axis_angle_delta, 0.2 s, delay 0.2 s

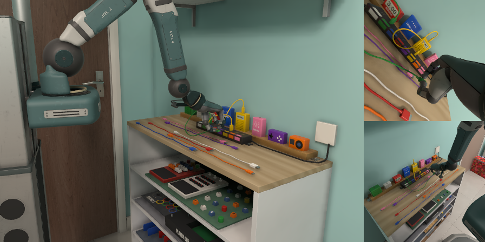R 580 26 57, 27 -15 -95, 94 25 22, 2, tips 17 34 106, 19 57 108, 6 44 63. Base. Camera 89 -1000 376, 31 92 -24, 95 -32 1

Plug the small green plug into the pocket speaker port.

position: 8.4 -2.5 1.5; rotation: 0.07 0.94 -0.33 11.0; gripper: 0.0; thumb: 0.1 0.7 -0.3; index: 0.1 -0.7 -0.4; middle: 0.0 0.0 0.0
base: 0.0 0.0 0.0
